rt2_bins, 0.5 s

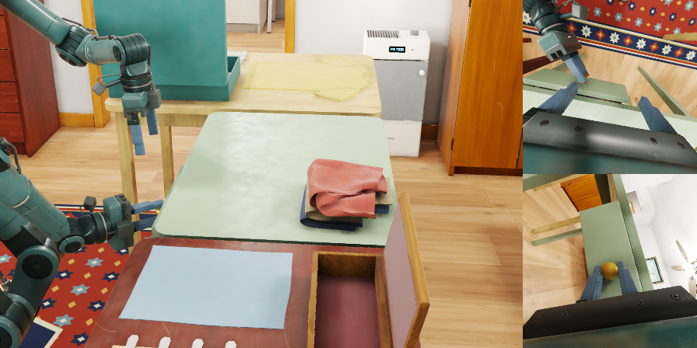R 479 1 668, 86 50 0, 0 -1 100, 28. L 448 85 810, 9 -1 -100, 11 99 0, 109. Base. Camera 707 -1367 1414, 0 90 -43, 100 0 0

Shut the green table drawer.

0 149 126 128 127 128 128 255 128 128 128 128 128 128 3 128 128 128
